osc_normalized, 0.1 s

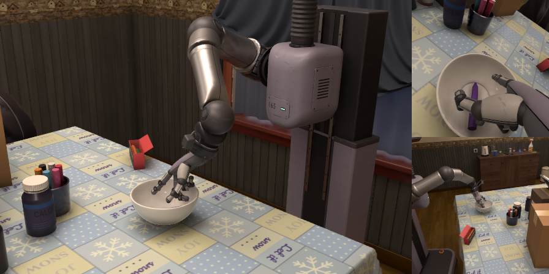R 514 134 56, 22 35 -91, 25 -92 -30, 28, tips 52 37 93, 23 121 81, 4 34 93, -8 31 49. Camera 970 908 534, -52 -78 -34, -83 55 0

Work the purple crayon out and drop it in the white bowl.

[-0.003, -0.004, 0.127, 0.000, 0.000, 0.000, 0.31, 0.000, 0.000, 0.000, 0.000, 0.000, 0.000, 0.000, 0.000, 0.000, 0.000, 0.000, 0.000]
